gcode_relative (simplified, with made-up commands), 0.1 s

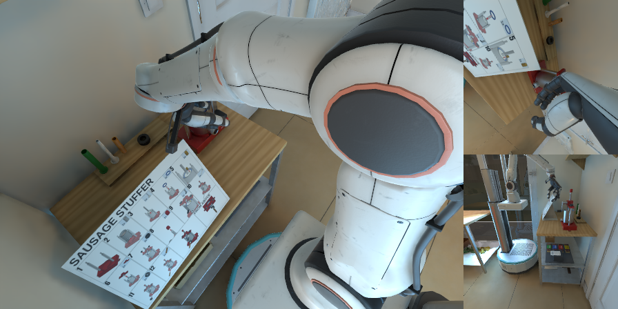R 512 -163 1033, -38 -64 -67, 85 5 -53, 28, tips 22 41 177, 34 90 178, 9 90 178, -14 57 94, -30 56 84. Base. Camera 162 152 1614, 36 -37 -86, -77 -63 -5

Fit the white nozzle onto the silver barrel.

G91 G1 X6.1 Y12.1 Z1.3 A3.4 B-2.4 C-6.0 S24.3
M100 (thumb) 0.1 2.0 -1.3
M100 (middle) 0.0 1.2 -1.2
M100 (little) 0.9 1.0 -0.2
